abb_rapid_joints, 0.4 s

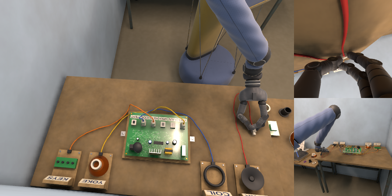R joints -49 127 12 127 -29 -63 95, 741 -541 24, 77 -40 -51, 59 76 29, 0, tips 0 -12 174, 15 19 179, -15 -3 172. Torso joints 605. Base. Camera 770 -1082 855, -42 21 -89, 48 88 -2
MoveAbsJ [-48.7,127.0,11.9,127.1,-29.4,-62.5,94.8], vmax, fine, tool0;
g_MoveTo 0.0;
Set_thumb [0.0,-11.6,174.2];
Set_index [15.2,19.2,178.6];
Set_middle [-15.2,-3.0,171.9];
Set_torso [604.6];
Set_base [0.0,0.0,0.0];

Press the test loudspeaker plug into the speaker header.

MoveAbsJ [-39.7,123.3,12.0,128.0,-39.0,-51.6,96.4], vmax, fine, tool0;
Set_thumb [0.0,13.4,160.7];
Set_index [15.2,-13.4,163.1];
Set_middle [-15.2,-12.5,166.4];
